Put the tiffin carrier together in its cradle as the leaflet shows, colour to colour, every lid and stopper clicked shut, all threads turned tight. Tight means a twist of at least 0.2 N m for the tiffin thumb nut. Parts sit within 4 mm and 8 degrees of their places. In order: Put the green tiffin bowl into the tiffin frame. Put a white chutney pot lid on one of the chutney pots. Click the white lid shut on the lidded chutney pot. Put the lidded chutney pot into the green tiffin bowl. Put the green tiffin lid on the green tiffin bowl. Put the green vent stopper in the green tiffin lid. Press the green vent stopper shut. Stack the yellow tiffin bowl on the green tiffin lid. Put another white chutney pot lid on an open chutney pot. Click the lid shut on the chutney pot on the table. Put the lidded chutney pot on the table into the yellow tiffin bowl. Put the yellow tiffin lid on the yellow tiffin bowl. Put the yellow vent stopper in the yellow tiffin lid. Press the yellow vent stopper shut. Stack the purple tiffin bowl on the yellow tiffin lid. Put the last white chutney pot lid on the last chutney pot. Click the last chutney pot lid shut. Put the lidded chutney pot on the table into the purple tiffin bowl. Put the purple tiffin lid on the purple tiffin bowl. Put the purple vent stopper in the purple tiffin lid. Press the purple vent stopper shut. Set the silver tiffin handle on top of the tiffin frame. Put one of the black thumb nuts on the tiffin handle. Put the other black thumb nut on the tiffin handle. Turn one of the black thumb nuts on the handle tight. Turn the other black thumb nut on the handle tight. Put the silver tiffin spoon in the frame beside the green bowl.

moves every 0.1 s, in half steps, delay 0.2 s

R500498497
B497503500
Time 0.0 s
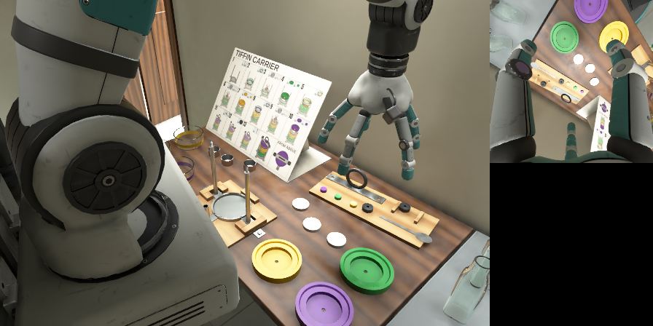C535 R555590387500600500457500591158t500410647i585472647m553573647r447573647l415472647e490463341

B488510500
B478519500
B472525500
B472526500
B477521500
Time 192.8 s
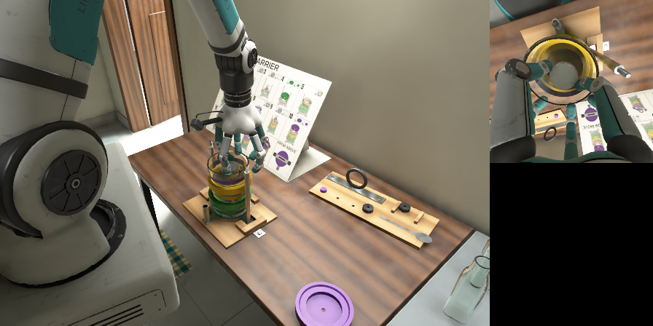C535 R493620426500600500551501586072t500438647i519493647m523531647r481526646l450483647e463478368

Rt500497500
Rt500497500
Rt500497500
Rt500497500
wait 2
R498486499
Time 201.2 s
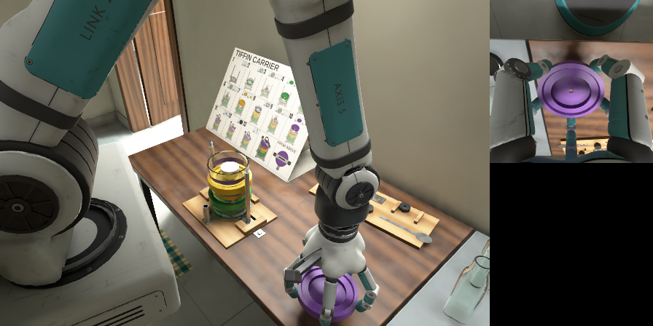C535 R531632345500600500527500596102t500440647i556481647m535547647r465548647l444480647e487478336

R485400524m485481496l524510496
R472416544
R459434562
R451458576
R446476585502498501500
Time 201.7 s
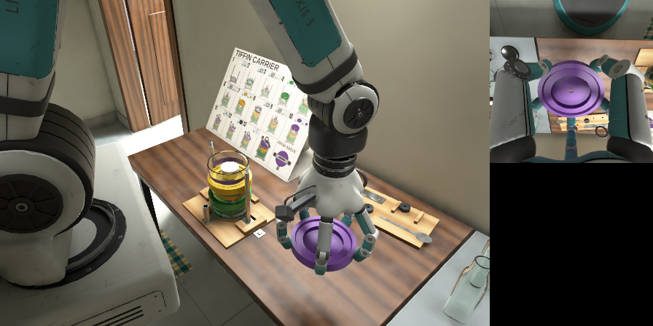C535 R525608355500600499527501596102t500440647i556481647m535547647r465548647l443481647e464467333

R445488589
R445492589
R445492589
R444492591
R444494591
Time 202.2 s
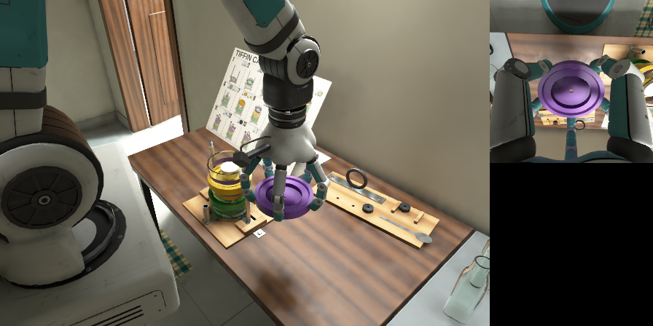C535 R510604379500600499526501596102t500440647i556481647m535547647r465548647l443481647e456466338

R444494588
R444494588l524511496
R445492589
R446492588
R450494580
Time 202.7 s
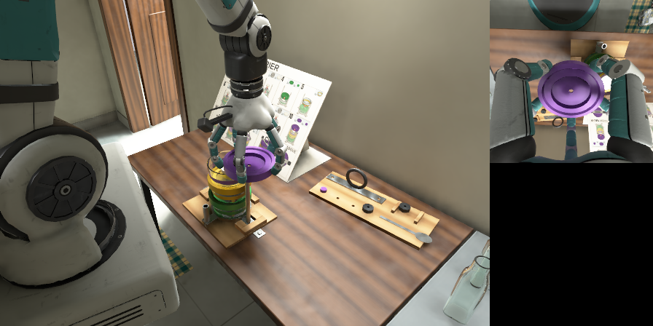C535 R494602406500600499526501597102t500440647i556481647m535547647r465548647l443481647e454467345

R461496564
R472498544i476510496
R485498521
hold
hold
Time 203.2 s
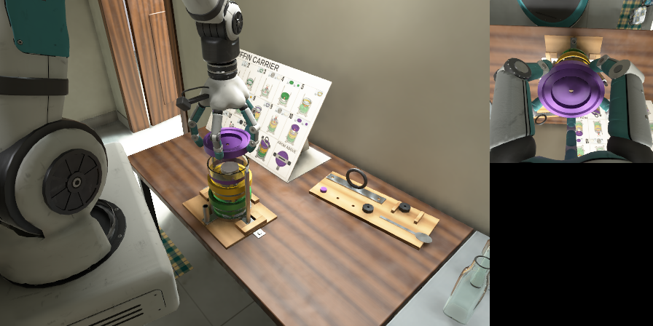C535 R486601419500600499526501597102t500440647i556481647m535547647r465548647l443481647e453469352

hold
hold
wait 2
R500518497
R500540497
R500552497
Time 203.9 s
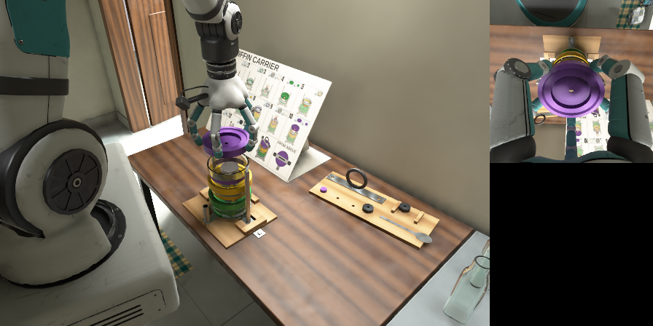C535 R486603419500600500526500597102t500440647i556481647m535547647r465548647l443481647e454469353

R500552497
R500542497
R500528497
R500512497
hold
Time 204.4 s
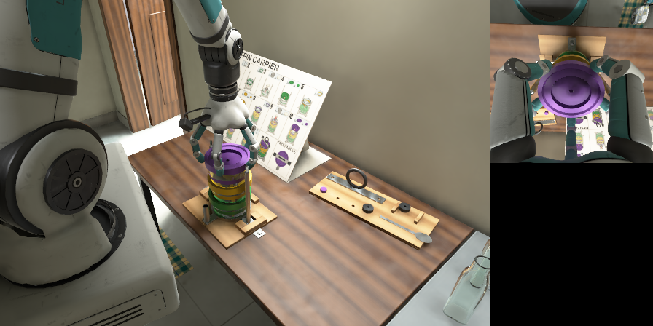C535 R486615419500600500526500597102t500440647i556481647m535547647r465548647l443481647e458473361

hold
Rt500518498i469512493m481475493r519473493l530514493
Rt500533492i451518480m469459481r530458481l549519481
R501500498t500543486i441521469m463450470r537449470l559522469
R501506498t500543486l559522469
R501514498r537449469
R500520497
